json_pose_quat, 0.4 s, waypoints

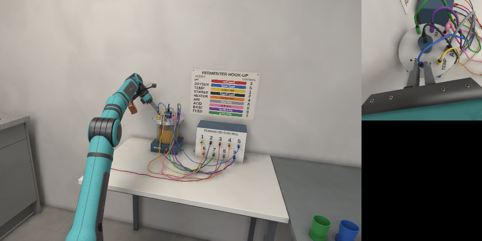R 989 142 272, 31 -54 -78, -87 -50 0, 12. Camera -336 -468 652, 91 30 -30, 33 -94 4
{"arm": {"position": [0.989, 0.142, 0.272], "rotation": [0.166, 0.817, -0.473, 0.286], "gripper": 0.012}}

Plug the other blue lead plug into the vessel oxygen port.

{"arm": {"position": [0.989, 0.142, 0.267], "rotation": [0.166, 0.817, -0.473, 0.285], "gripper": 0.000}}
